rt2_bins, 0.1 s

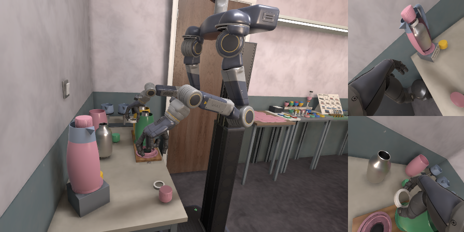R 417 -272 244, 0 1 -100, 76 -65 0, 54, tips 15 11 124, 24 79 125, 6 80 125, -10 42 56, -22 41 51. L 379 305 313, 0 0 -100, -100 -1 0, 64, tips 15 -7 124, 24 -86 125, 7 -86 125, -10 -40 66, -21 -39 60. Base. Camera 493 908 635, -27 -92 -29, -96 26 8

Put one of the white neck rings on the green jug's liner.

0 122 121 141 128 128 128 152 128 128 128 128 128 128 128 128 128 128 128 128 128 128 128 128 128 128 128 128 128 85 128 128 128 128 128 128 128 128 128 128 128 128 128 128 128 128 128 128
